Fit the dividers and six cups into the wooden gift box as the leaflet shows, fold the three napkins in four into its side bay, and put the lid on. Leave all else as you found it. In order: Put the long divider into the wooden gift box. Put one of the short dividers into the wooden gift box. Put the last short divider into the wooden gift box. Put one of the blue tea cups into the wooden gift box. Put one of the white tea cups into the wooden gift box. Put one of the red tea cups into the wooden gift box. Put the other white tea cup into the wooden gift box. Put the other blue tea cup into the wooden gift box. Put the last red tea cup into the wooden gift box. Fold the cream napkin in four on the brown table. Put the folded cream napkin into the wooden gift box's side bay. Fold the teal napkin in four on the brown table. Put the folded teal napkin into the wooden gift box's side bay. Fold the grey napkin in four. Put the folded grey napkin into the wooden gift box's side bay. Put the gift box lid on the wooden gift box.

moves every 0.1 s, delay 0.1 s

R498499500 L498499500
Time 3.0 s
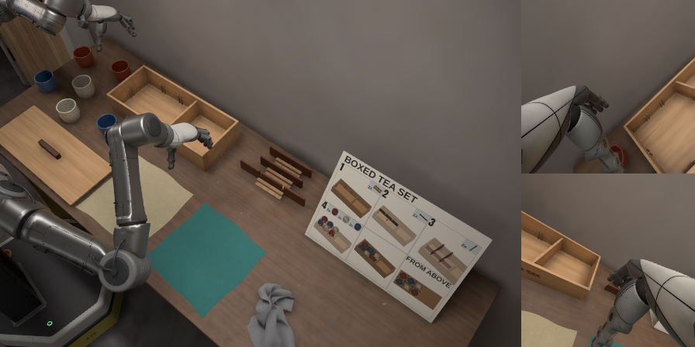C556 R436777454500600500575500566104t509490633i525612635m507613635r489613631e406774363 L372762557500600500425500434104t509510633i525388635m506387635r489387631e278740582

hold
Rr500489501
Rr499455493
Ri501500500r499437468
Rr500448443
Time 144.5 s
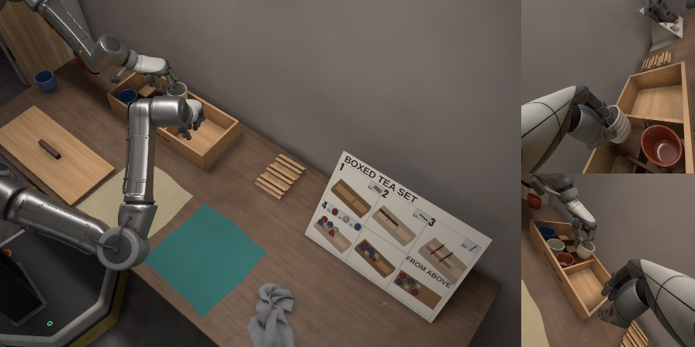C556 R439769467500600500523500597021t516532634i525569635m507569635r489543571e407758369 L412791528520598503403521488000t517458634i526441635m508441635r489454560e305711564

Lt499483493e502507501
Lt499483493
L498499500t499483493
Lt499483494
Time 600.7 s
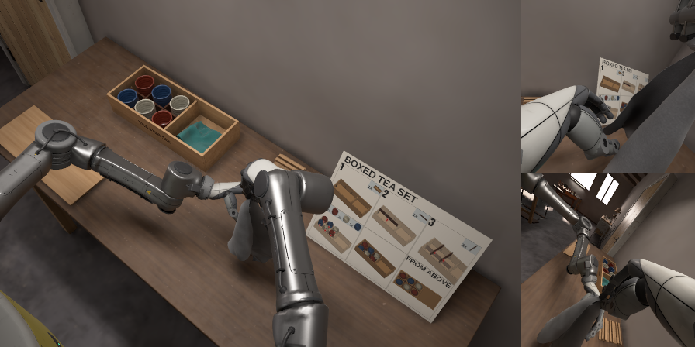C556 R486734390486598516438479575000t518547633i526558636m506557634r489553631e502687278 L487780399554553434421505439039t514477634i525422635m506421635r489421631e354747438

Rt501510496
Rt501510496
Rt501510496
Rt501510496
Rt501510496
Rt501510496 L498499500
Rt501510496
Rt501510496 L498499500
Rt501510496
Rt501510496
Rt501510496
Rt501510496
Rt501510496
Rt501510496
Rt501510496
Rt501510496
Rt501510496 Lt500497500i500502500m500503500r500503500
Rt501510496 Lt500496500m500501500
Rt501510496 Lt500499500i500501500r500501500
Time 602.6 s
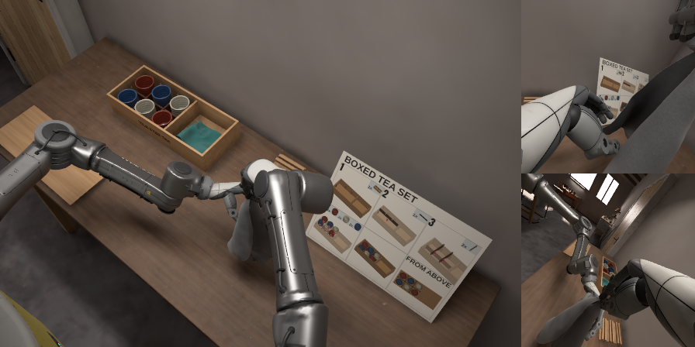C556 R486734390486598516438479575000t518547633i526558636m506557634r489553631e502687278 L487780399554553434421505439037t514476634i525423635m506423635r489423631e354747438

Rt501510496 Lt500499500i500501500m500501500r499500500
Rt501510496 Lt500494499i500504499m500503499r500503500
Rt501510496 Lt500498500i500503500m500502500r500503500
Rt501510496 Li500501500
Rt501510496 Lt500495499i500503500m500501500
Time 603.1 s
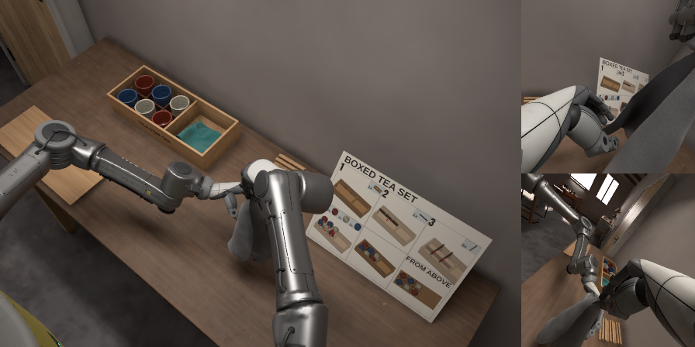C556 R486734390486598516438479575000t518547633i526558636m506557634r489553631e502687278 L487780399554553434421505439030t515472634i525426635m506425635r489426631e354747438

Rt501510496 Lt500499500i500501500m500502500
Rt501510496 Lt500497500i500502500m500501500
Rt501510496 Lt500502500r500501500
Rt501510496 Lt500499500i500502500m500503500r500503500
Rt501510496 Lt500499500i500501500m500501500
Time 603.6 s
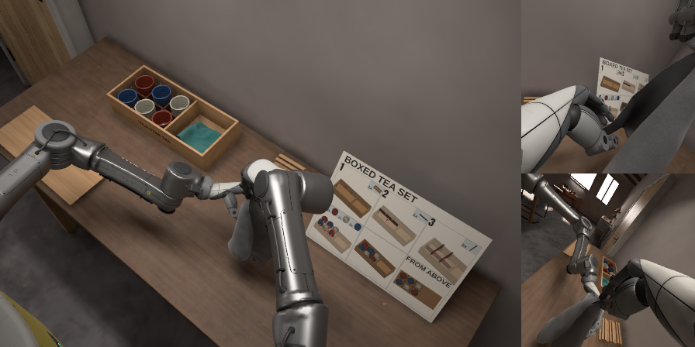C556 R486734390486598516438479575000t518547633i526558636m506557634r489553631e502687278 L487780399554553434421505439026t515470634i525429635m506426635r489427631e354747438

Rt501510496 Lt500493499i500503499m500501500
Rt501510496 Lt500500501i500501500m500502500
Rt501510496 Lt500499500i500501500m500501500
Rt501510496 Lt500502501i500499501r500501500
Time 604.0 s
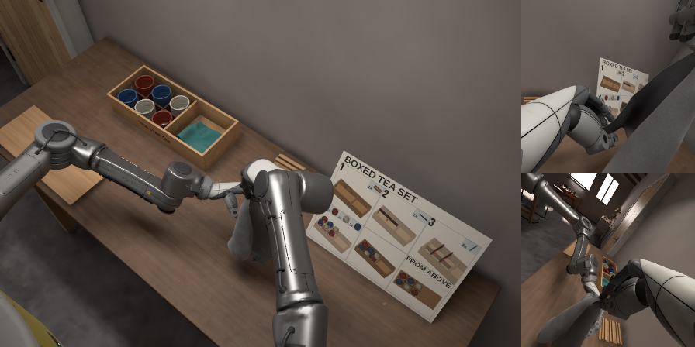C556 R486734390486598516438479575000t518547633i526558636m506557634r489553631e502687278 L487780399554553434421505439021t516467634i525431635m506429635r489429631e354747438

Rt501510496 Lt500499500i500502500m500503500r500503500
Rt501510496 Lt500498500i500501500m500501500
Rt501510496 Lt501492498i500504499m500502499
Rt501510496 Lt500499500i500501500m500502500
Rt501510496 Lt500498500i500501500m500501500
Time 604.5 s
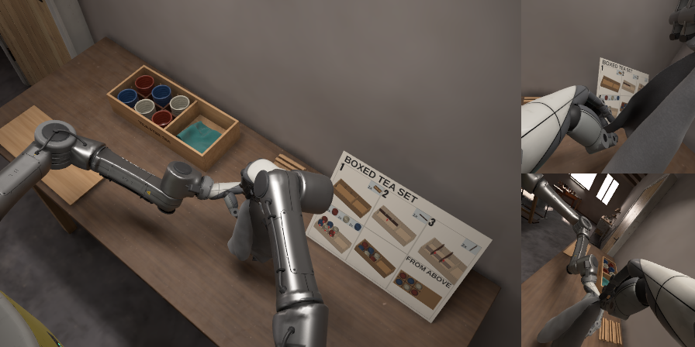C556 R486734390486598516438479575000t518547633i526558636m506557634r489553631e502687278 L487780399554553434421505439015t516463633i525433635m506431635r489432631e354747438

Rt501510496 Lt499503501i500499501m500499501r500501500
Rt501510496 Lt500499500i500503500m500502500r500503500
Rt501510496 Lt500499500i500501500m501500500
Rt501510496 Lt500494499i500503499m500502500
Rt501510496 Lt500500501i500501500m500502500
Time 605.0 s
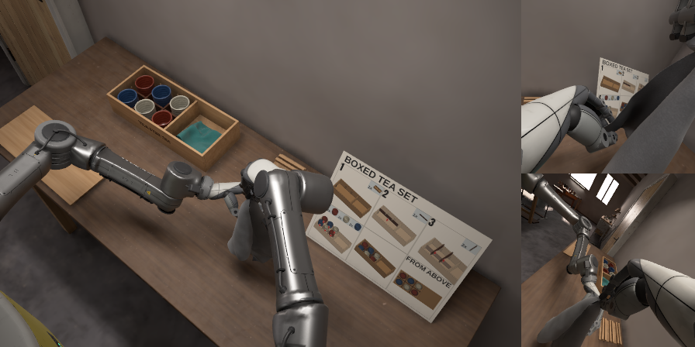C556 R486734390486598516438479575000t518547633i526558636m506557634r489553631e502687278 L487780399554553434421505439014t516463634i525434635m507432635r489435631e354747438

Rt501510496 Lt500499500i500501500m500501500
Rt501510496 Lt500494498i499504499m500502499
Rt501510496 Lt500501500i500500501m500502500
Rt501510496 Lt500500501i500501501m500503501r500503500
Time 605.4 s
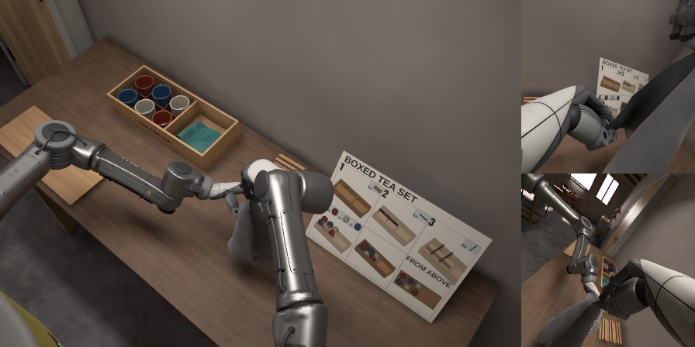C556 R486734390486598516438479575000t518547633i526558636m506557634r489553631e502687278 L487780399554553434421505439006t517459633i524437635m507435635r489435631e354747438

Rt501510496 Lt499504501i500499500m500501500
Rt501510496 Lt500496499i500503499r500506500
Rt501510496 Lt500499500i500502500m500501500r500501500
Rt501510496 Lt501497500i500504500m500504500r500502500
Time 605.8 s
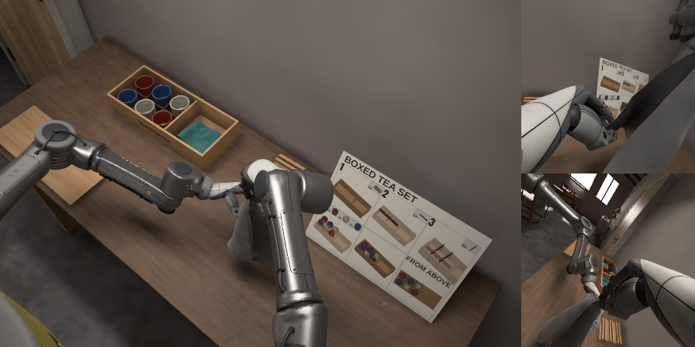C556 R486734390486598516438479575000t518547633i526558636m506557634r489553631e502687278 L487780399554553434421505439006t517459634i525438635m507436635r489440631e354747438

Rt501510496 Lt500498500i500504500r500505500
Rt501510496 Lt501497500i500505500m500505500r500505500
Rt501510496 Lt500497500i500505500m500504500r500505500
Rt501510496 Lt500497501i500505500m500505500r500505500
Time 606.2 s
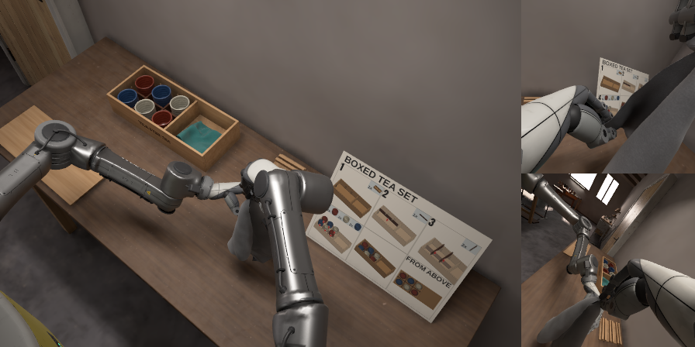C556 R486734390486598516438479575000t518547633i526558636m506557634r489553631e502687278 L487780399554553434421505439000t517458634i525443636m507442635r489445631e354747438

Rt501510496 Lt501496500i500506499m500505500
Rt501510496 Lt501494499m500505500
Rt501510496 Lt501493499i499504499m500501500
Rt501510496 Lt501490497i498506498m500501499
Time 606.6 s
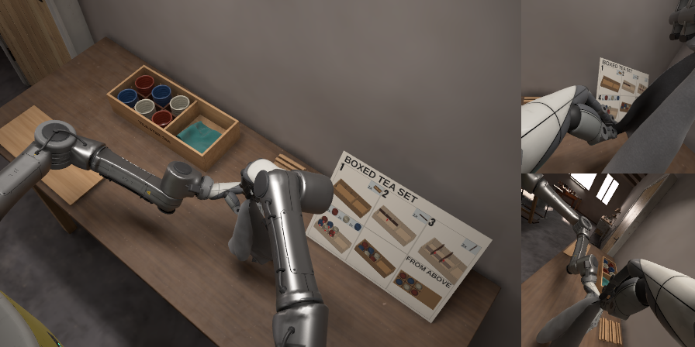C556 R486734390486598516438479575000t518547633i526558636m506557634r489553631e502687278 L487780399554553434421505439000t517458636i526445636m507446636r489448631e354747438

Rt501510496 Lt502484495i497510497m500503498
Rt501510496 Lt502481493i497512495m499505497
Rt501510496 Lt502481493
Rt501510496 Lt502482493
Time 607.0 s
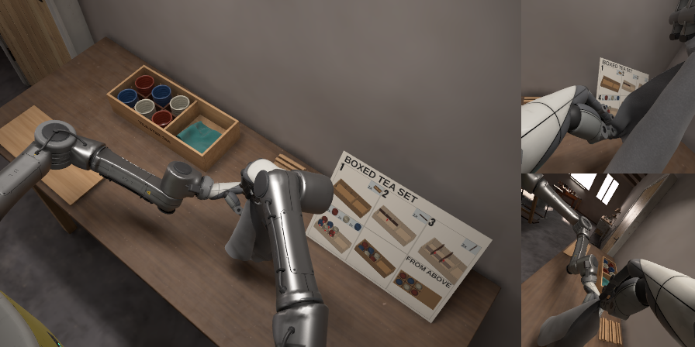C556 R486734390486598516438479575000t518547633i526558635m506557634r489553631e502687278 L487780399554553434421505439000t517456635i526444636m506446635r489448631e354747438

Rt501510496 Lt502483494
Rt501510496 Lt502483494
Rt501510496 Lt502483494
Rt501510496 Lt502483494
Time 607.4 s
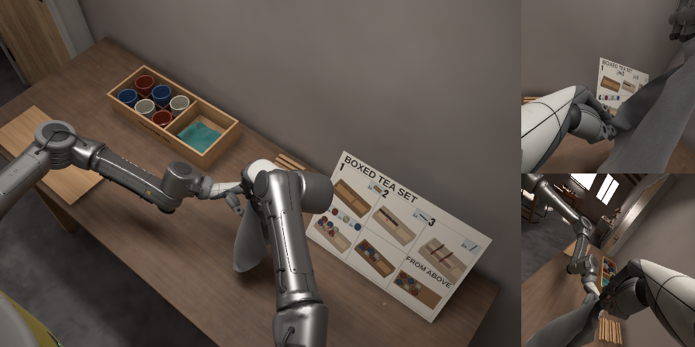C556 R486734390486598516438479575000t518547633i526558635m506557634r489553631e502687278 L487780399554553434421505439000t517456635i527444636m506447635r489448631e354747438

Rt501510496 Lt502483494
Rt501510496 Lt502483494
Rt501510496 Lt502483494
Rt501510496 Lt502483494
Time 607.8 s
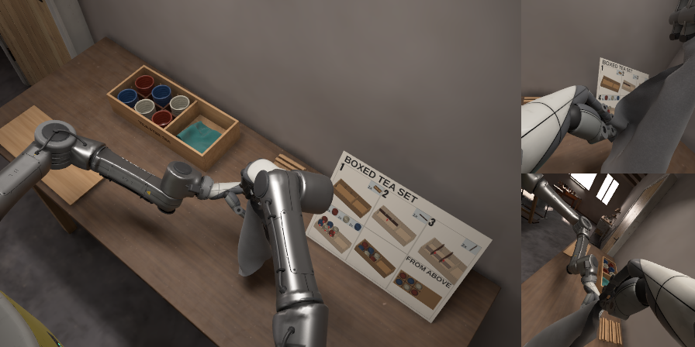C556 R486734390486598516438479575000t518547633i526558635m506557634r489553631e502687278 L487780399554553434421505439000t517456635i527444636m506447635r489448631e354747438

Rt501510496 Lt502483494
Rt501510496 Lt502483494
Rt501510496 Lt502483494
Rt501510496 Lt502483494
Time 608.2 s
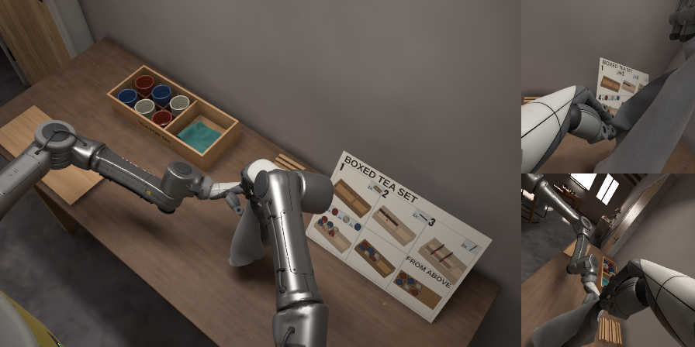C556 R486734390486598516438479575000t518547633i526558635m506557634r489553631e502687278 L487780399554553434421505439000t517456635i527444636m506447635r489448631e354747438

Rt501510496 Lt502483494
Rt501510496 Lt502483494
Rt501510496 Lt502483494
Rt501510496 Lt502483494
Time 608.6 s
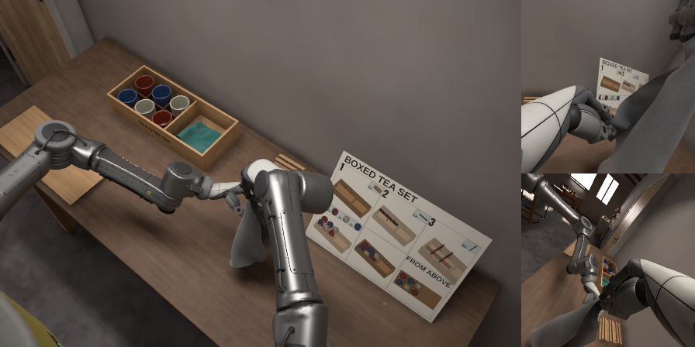C556 R486734390486598516438479575000t518547633i526558635m506557634r489553631e502687278 L487780399554553434421505439000t517456635i527444636m506447635r489448631e354747438

Rt501510496 Lt502483494
Rt501510496 Lt502483494
Rt501510496 Lt502483494
Rt501510496 Lt502483494
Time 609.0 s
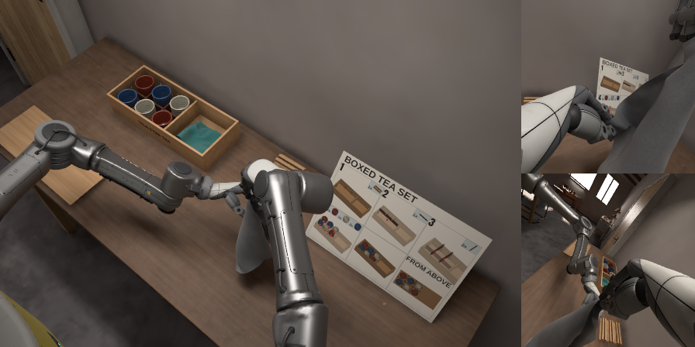C556 R486734390486598516438479575000t518547633i526558635m506557634r489553631e502687278 L487780399554553434421505439000t517456635i527444636m506447635r489448631e354747438

Rt501510496 Lt502483494
Rt501510496 Lt502483494
Rt501510496 Lt502483494
Rt501510496 Lt502483494
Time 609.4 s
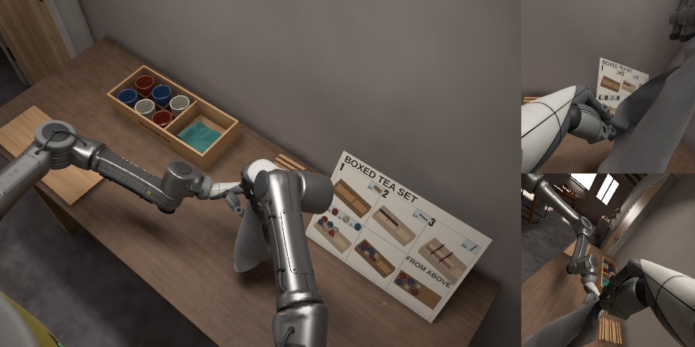C556 R486734390486598516438479575000t518547633i526558635m506557634r489553631e502687278 L487780399554553434421505439000t517456635i527444636m506447635r489448631e354747438

Rt501510496 Lt502483494
Rt501510496 Lt502483494
Rt501510496 Lt502483494
Rt501510496 Lt502483494
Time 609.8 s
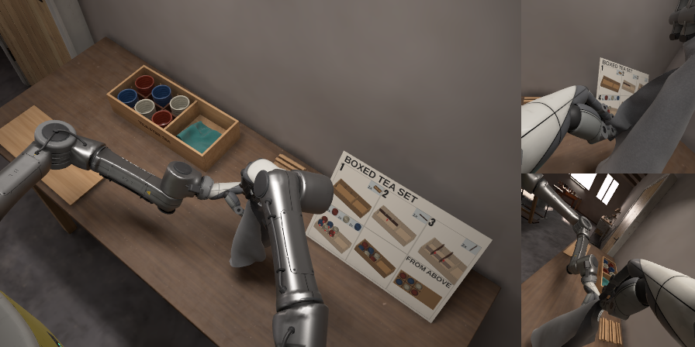C556 R486734390486598516438479575000t518547633i526558635m506557634r489553631e502687278 L487780399554553434421505439000t517456635i527444636m506447635r489448631e354747438

Rt501510496 Lt502483494
Rt501510496 Lt502483494
Rt501510496 Lt502483494
Rt501510496 Lt502483494
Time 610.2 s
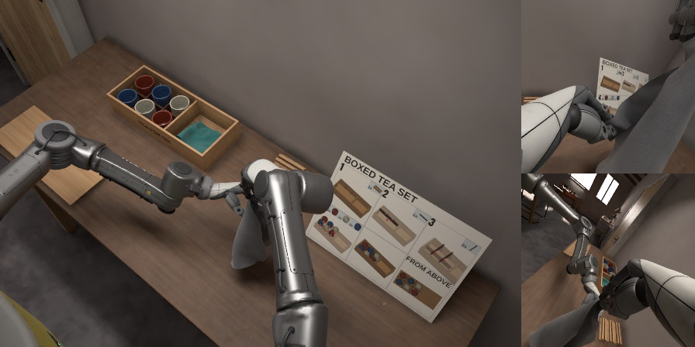C556 R486734390486598516438479575000t518547633i526558635m506557634r489553631e502687278 L487780399554553434421505439000t517456635i527444636m506447635r489448631e354747438

Rt501510496 Lt502483494
R498499500500502500500t501510496 L496498502502500501500t502483494
R498499500500503500500t501510496 L493497504503499501500t502483494
R498499499501504499500t501510496 L491495506503499501500t502483494
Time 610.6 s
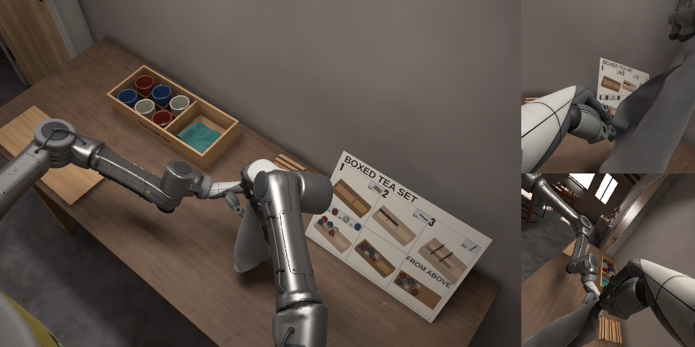C556 R486734390487598516440479577000t518547633i526558635m506557634r489553631e502686278 L485780400554555436421505438000t517456635i527444636m506447635r489448631e353746439

R498499499501505499500t501510496 L491495507504499502500t502483494
R498499499500506500500t501510496 L490494507505499503500t502483494
R498499499500507500500t501510496 L489494508505499503500t502483494
R498499500501507500500t501510496 L488493508505499502500t502483494
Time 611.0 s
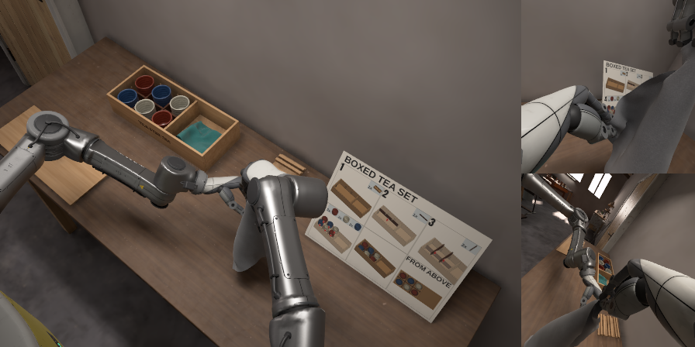C556 R486734390489598518447479582000t518547633i526558636m506557634r489553631e501685275 L482778404553560441422507438000t517456635i527444636m506447635r489448631e350739441

R498499500501507500500t501510496 L487492509506498503500t502483494
R498499500500508500500t501510496 L486491509507498503500t502483494
R498499499500509500500t501510496e495489497 L486490510507498503500t502483494
R498499499501510500500t501510496 L485490510507498504500t502483494e494470503
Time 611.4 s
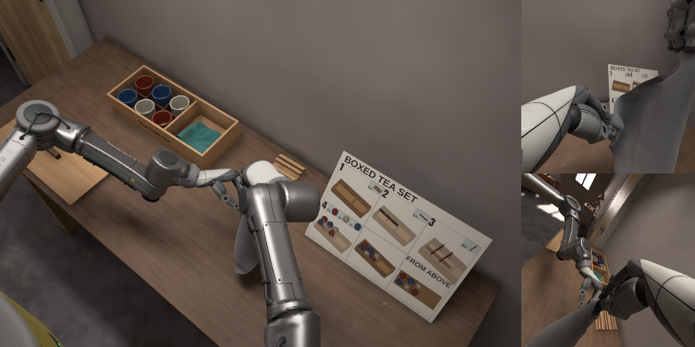C556 R486734390490598520457478588000t518547633i526558636m506557634r489553631e499681272 L476775409552568449424510436000t517456635i527444636m506447635r489448631e346731443

R498499499501510500500t501510496 L485489510507498504500t502483494
R498500499501510499500t501510497 L485487511508498504500t502483494
R498500500501510499500t501510497 L485487510508498504500t502483494
R497500500501511500500t501510496 L484486509508498505500t502483494
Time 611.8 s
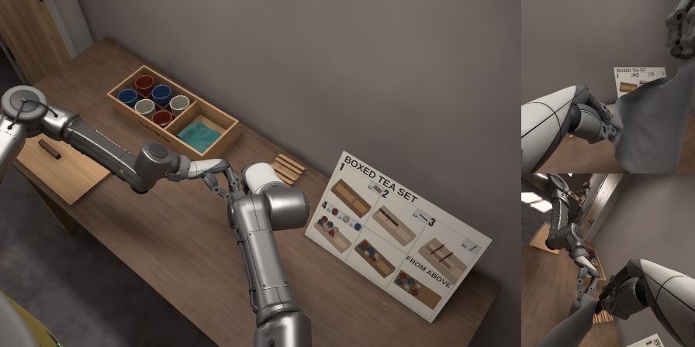C556 R486734390494597522473477593000t518547633i526558636m506557634r489553631e497675270 L469770414550577460426513434000t517456635i527444636m506447635r489448631e343718444

R497500500501511500500t501510496r500499500 L484485509508498505500t502483494
R498500500501511499500t501510496 L485484508509498504500t502483494
R498501499500511499500t501510496 L486483508509498504500t502483494
R497501499500511500500t501510496e494492503 L487482507509498505500t502483494e498467494
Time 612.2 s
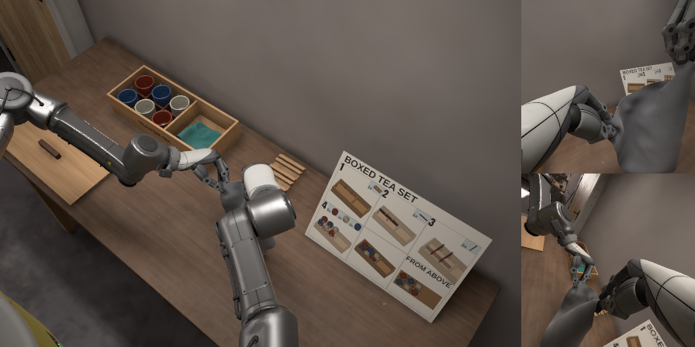C556 R486735391498597523489477597000t518547633i526558636m506557634r489552631e491666270 L463763419546584472427517434000t517455635i527444636m506447635r489448631e339707444

R497501499501511500500t501510496 L487481507509498505500t502483494e498466493
R498502499501512500500t501510496 L489481505509498505500t502483494
R499502499501511500500t501510496 L489481504508497505500t502483494
R499502500501511501500t501510496 L490482503508497505500t502483494
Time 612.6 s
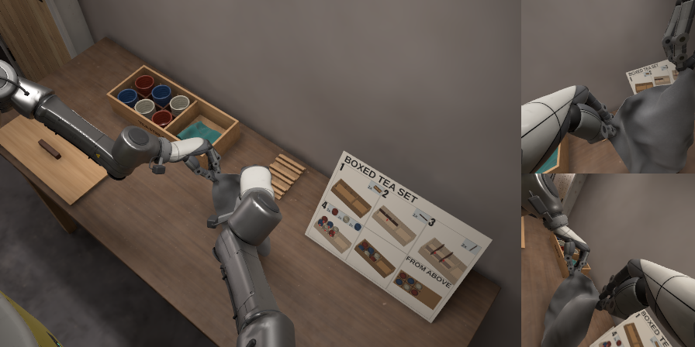C556 R486736391502597524505476597000t518547633i526558636m506557634r489552631e493670269 L458756422541590485428521433000t517455635i527444636m506447635r489448631e337693441

R498502500501511501500t501510496 L490482502509498504500t502483494
R498502500502510500500t501510496 L491481502509498504500t502483494
R498502500501510499500t501510496 L492482501508498504500t502483494
R498502500500509500500t501510496 L494483500507498504500t502483494e504478490
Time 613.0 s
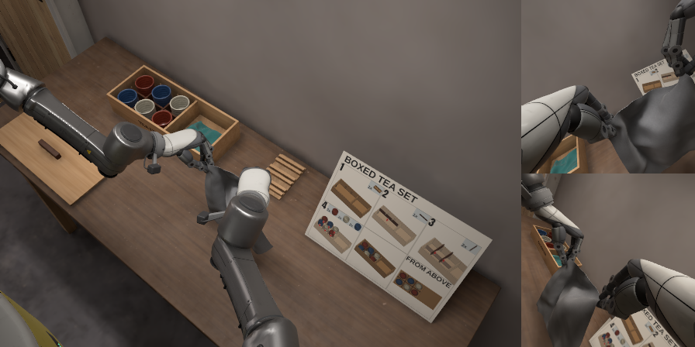C556 R485737391506597524519475595000t518547633i526558636m506557634r489552631e496674269 L455749423537593496429525434000t518455635i527444636m506447635r489448631e337684437

R498502500501509500500t501510496 L494483500507498504500t502483494e505478489
R498503500501509500500t501510496 L495484499507498504500t502483494
R498503500500508500500t501510496 L495485499506498503500t502483494
R498502500500507500500t501510496 L496487499506498503500t502483494
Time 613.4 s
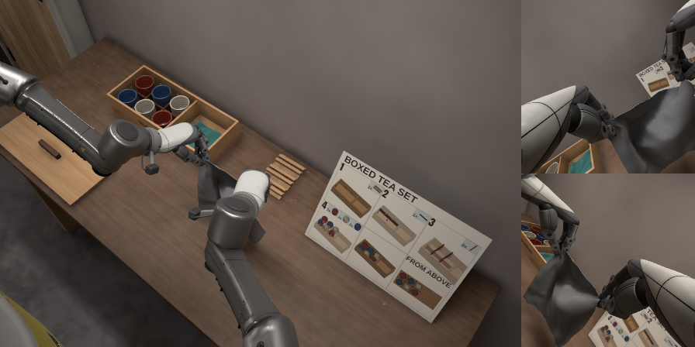C556 R485738391508597524531474592000t518547633i526558636m506557634r489552631e497676271 L453743424532595506430528435000t518455635i527444636m506447635r489448631e337676433

R498501500501507500500t501510497 L497488498505499503500t502483494
R498501500501506500500t501510497 L498488497505499503500t502483494
R498502499500505500500t501510496 L498490497505499502500t502483494
R499502499500505499500t501510496m500498500e498497508 L498491498504499502500t502483494
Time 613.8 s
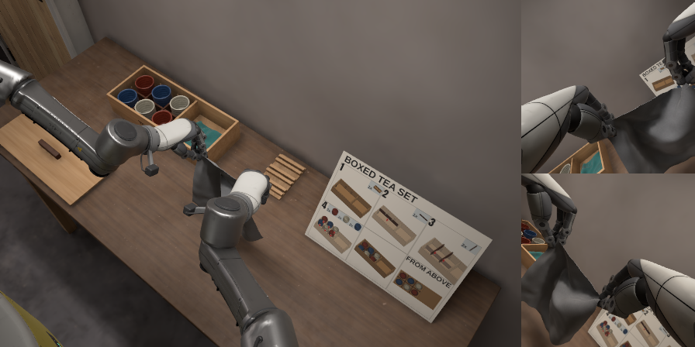C556 R485739391510597524540474588000t518548633i526558636m506557634r489552631e497676273 L452738423528595514430530436000t518455635i527444636m506447635r489448631e339671430

R498501500500504499500t501510496 L498492499503499502500t502483494
R498500500t501510496 L498495499502499501500t502483494
R498499500500501500500t501510496 L498498499t502483494
Rt501510496 Lt502483494
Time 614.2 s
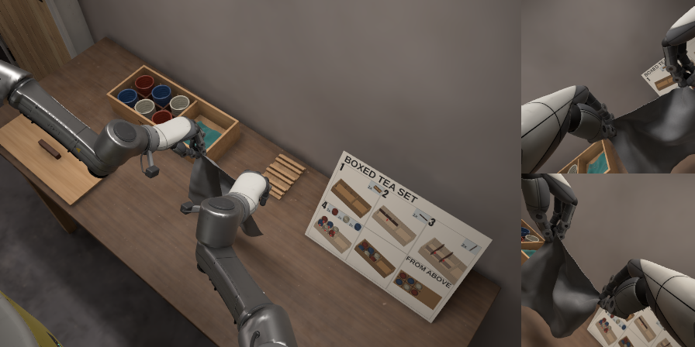C556 R485740391512596524543474586000t518547633i526558636m506556635r489552631e497675275 L451736423526595517430531436000t518455635i527444636m506447635r489448631e340669429

Rt501510496 Lt502483494
R499499499t501510496 Lt502483494
Rt501510496 Lt502483494
Rt501510496 Lt502483494
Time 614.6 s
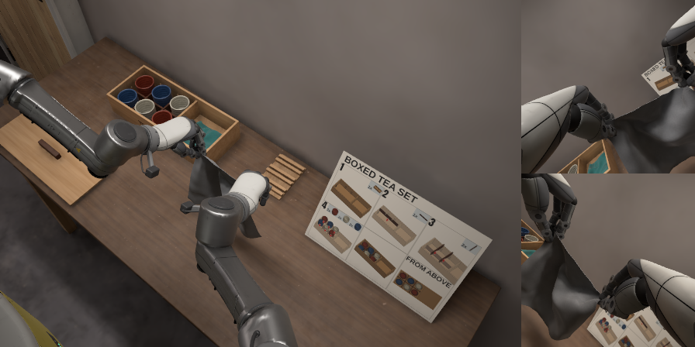C556 R485740391512596524543474586000t518547633i526558636m506556635r489552631e497675275 L451736423526595517430531436000t518455635i527444636m506446635r489448631e340669429

Rt501510496 Lt502483494
Rt501510496 Lt502483494
Rt501510496 Lt502483494
Rt501510496 Lt502483494
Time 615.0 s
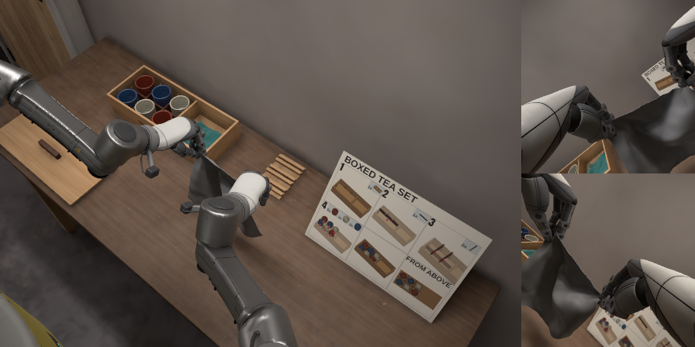C556 R485740391512596524543474586000t518547633i526558636m506556635r489552631e497675275 L451736423526595517430531436000t518455635i527444636m506446635r489448631e340669429

Rt501510496 Lt502483494
Rt501510496 Lt502483494
Rt501510496 Lt502483494
Rt501510496 Lt502483494
Rt501510496 Lt502483494
Rt501510496 Lt502483494
Rt501510496 Lt502483494
Rt501510496 Lt502484494
Rt501510496 Lt502484494
Rt501510496 Lt502483494
Rt501510496 Lt502483494
Rt501510496 Lt502483494
Rt501510496 Lt502483494
Rt501510496 Lt502483494
Rt501510496 Lt502483494
R499501500500500501500t501510496 Lt502483494
R498504500501501503500t501510496 L499498499t502483494
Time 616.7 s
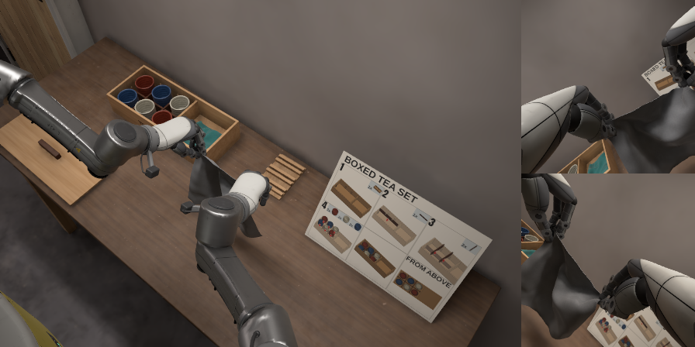C556 R485741391511597524544474586000t518547633i526558635m506556634r489552631e497676275 L451736423526595517430531436000t518455635i527443636m506446635r489448631e340669429

R498507500502501504500t501510496 L499497499t502484494
R498509500503501505500t501510496 L499496499t502484494
R498511501503501507500t501510496 L499495500t502483494
R498512502503501508500t501510496 L499495500t502483494e500496498
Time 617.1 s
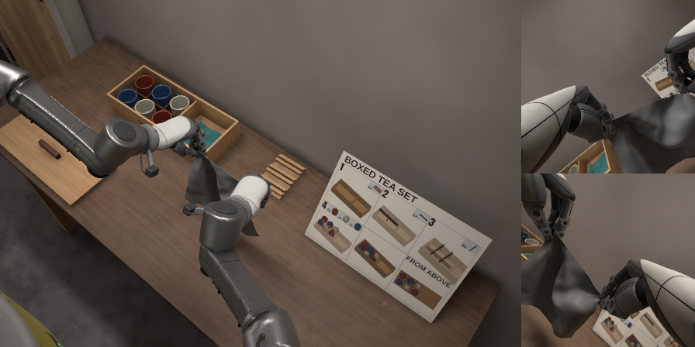C556 R484744392504596527547474585000t518547633i526558635m506556634r489552631e499680274 L452735423526595517430531436000t518455635i527444636m506446635r489448631e339669429

R497513503504501508500t501511496 L499495499t502483494
R496514504505502508500t501511496 L499494499t502483494
R495515505505502509500t501511496 L499494499t502483494
R494515506505501510500t501511496 L498494500t502483494
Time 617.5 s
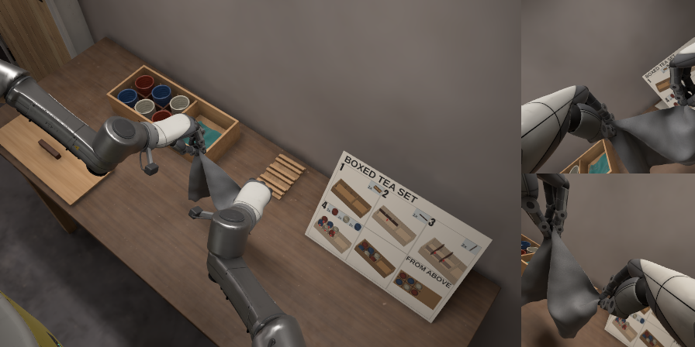C556 R482752395491594534553476582000t518547633i526558635m506556635r489552631e502687275 L452733423526595517430531436000t518455635i527443636m506446635r489448631e339667427

R493515507505502510500t501511496 L498494500t502484494
R492515508505502510500t501511496m500498499 L499493499t502484494
R490516508505502510500t501511496 L499495499t502483494
R490517509505502511500t501511496 Lt502483494
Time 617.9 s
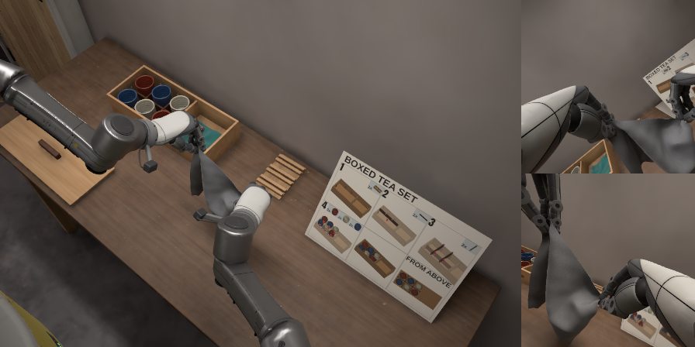C556 R478759399478589541558479578000t518547633i526558635m506556634r489552631e505697277 L452731423526595517430531436000t518455635i527443636m506446635r489448631e338666427

R490518511505502511500t501511496e506527510 Lt502483494
R489517511506502510500t501511496i497490497e505528510 Lt502483494
R489515511506502509500t501511496e504529510 Lt502483494
R489514511505501509500t501511496r500499500e504530508 Lt502483494
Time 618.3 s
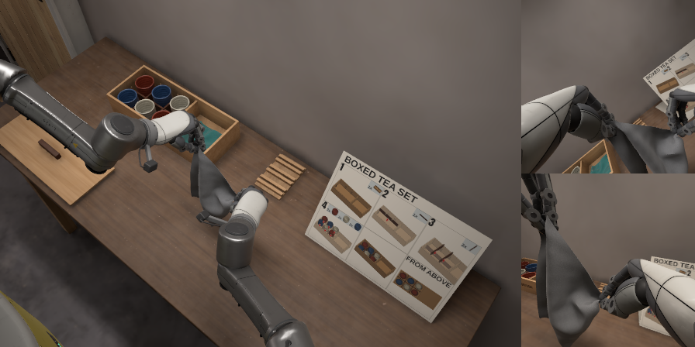C556 R474765404468582547563482575000t518546634i525557636m506556634r489552631e507709280 L452731423526595517430531436000t518455635i527443636m506446635r489448631e338666427

R489512511504501509500t501513495m500498499 Lt502484494
R489510510504502508500t501513495 Lt502484494
R490508510504502507500t501513495 Lt502483494
R491507509504501507500t501513495 Lt502483494
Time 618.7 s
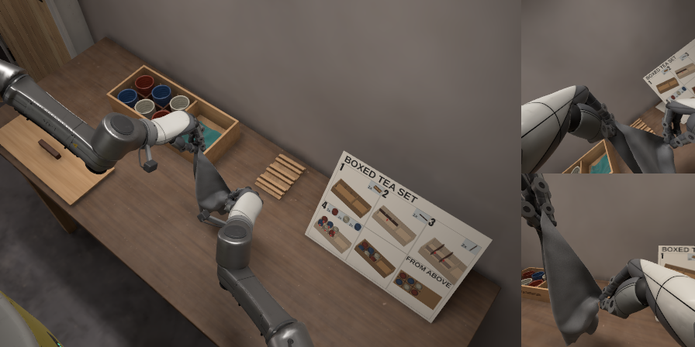C556 R470770409458574553567486573000t518546634i525557636m506555634r489551631e508720284 L452731423526595517430531436000t518455635i527443636m506446635r489448631e338666427

R492506507503501506500t501513495 Lt502483494
R493505506502501504500t501513495 Lt502483494
R495503504502501503500t501510496i498492497m500499499r500502500 Lt502483494
Rt500502498i499499498m501503500r500507501 Lt502483494
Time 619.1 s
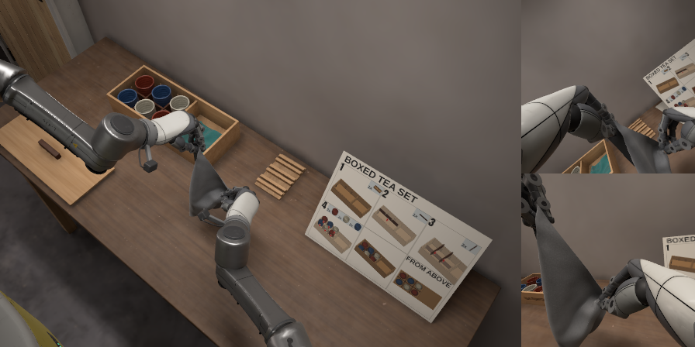C556 R467772412455570555569488572000t518546634i525557636m506555634r489552631e508727286 L452731423526595517430531436000t518455635i527443636m506446635r489448631e338666427

Rt499493500i500506499m501508501r500508500 Lt502484494
Rt498491501i500508500m500509502r500508500 Lt502484494
Rt498490501i500507500m500506501r500508500 Lt502483494
Rt499495500i500503500 Lt502483494
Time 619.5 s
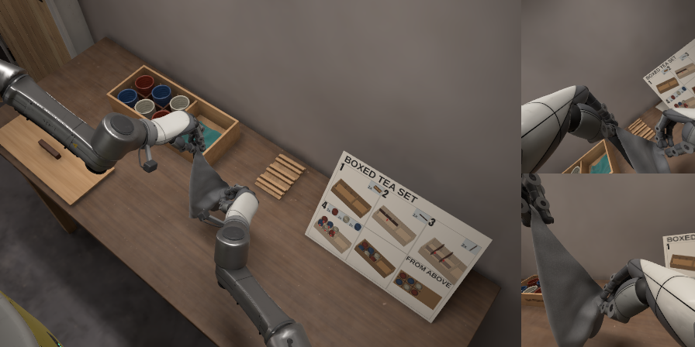C556 R467772412454569556569488572012t516536634i525565635m506565636r489563631e508727285 L452731423526595517430531436000t518455635i527444636m506446635r489448631e338666427

Rt500499500 Lt502483494
Rr500502500 Lt502483494
Rt499497500i500504500m500504500r500504500 Lt502483494
Rr500504500 Lt502483494
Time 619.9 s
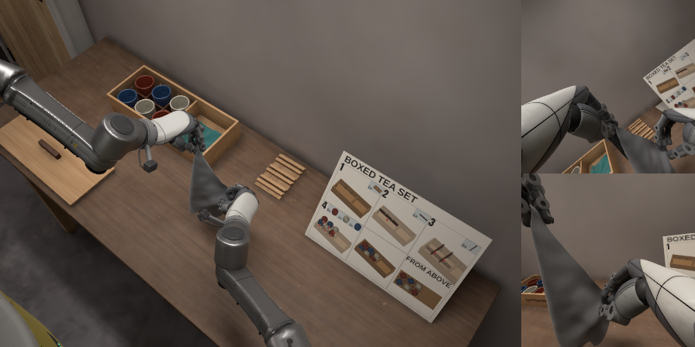C556 R467772412454569556569488572016t516535634i525567635m507567635r489567632e508727285 L452731423526595517430531436000t518455635i527443636m506446635r489448631e338666427

Lt502484494
Ri500500501 Lt502484494
Rt499497500i500503500m500503500r500503500 Lt502483494
Rt499496500i500504500m500504500r500504500 Lt502483494
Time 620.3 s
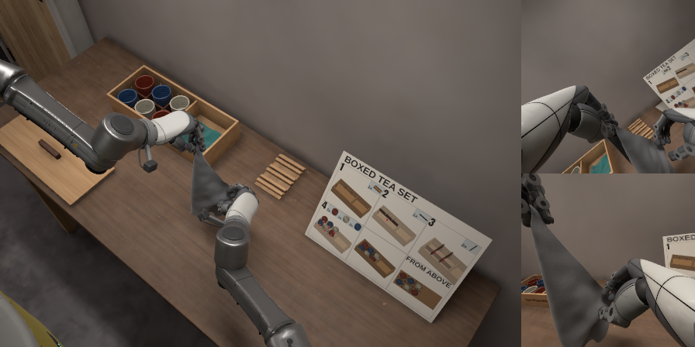C556 R467772412454569556569488572022t515532634i525570635m507570635r489571632e508727285 L452731423526595517430531436000t518455635i527444636m506446635r489448631e338666427

Lt502483494
Lt502483494
Rt500499500 Lt502483494
Ri500499500 Lt502483494
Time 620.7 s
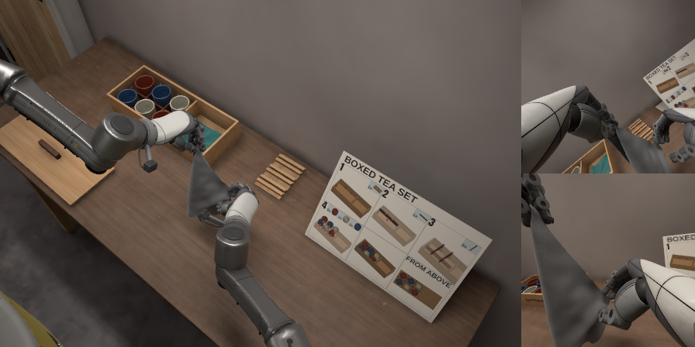C556 R467772412454569556569488572027t515529634i525573635m507573635r488573632e508727285 L452731423526595517430531436000t518455635i527443636m506446635r489448631e338666427

Rt499497500i500503500m500503500r500503500 Lt502484494
Rt499496500i500504500m500504500r500504500 Lt502484494
Lt502483494
Lt502483494
